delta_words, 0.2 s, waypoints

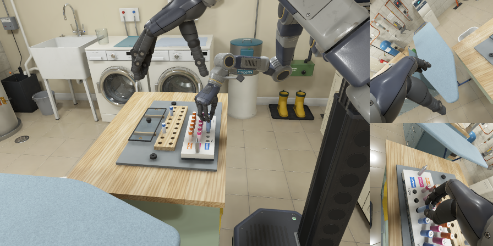R 72 514 908, 0 100 0, -72 0 -69, 8, tips 15 33 124, 24 55 125, 6 57 125, -10 43 56, -22 41 51. L -31 155 464, 0 100 0, 99 0 -15, 96, tips 15 12 123, 21 -106 124, 4 -106 125, -13 -107 122, -28 -104 102. Base. Camera 627, -2 50 86, 100 5 0

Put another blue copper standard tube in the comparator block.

R down 3 close 8t501511497i499496498m499494498r500500500l500500500 L right 0 tipaway 0 B500500500
